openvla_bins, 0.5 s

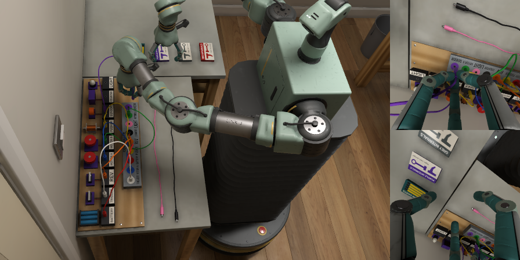R -117 -297 1531, -12 48 87, 15 88 -46, 81, tips 0 -48 146, 42 24 147, -42 24 146. L -229 -136 1433, -8 47 88, 78 58 -24, 0, tips 0 12 147, 5 -5 146, -4 -3 145. Base. Camera 1297, 12 -52 -85

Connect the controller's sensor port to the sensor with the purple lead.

135 135 158 126 133 139 146 128 128 128 128 128 128 128 128 128 121 130 131 128 128 128 0 128 128 128 128 128 128 128 128 128 128 128 128
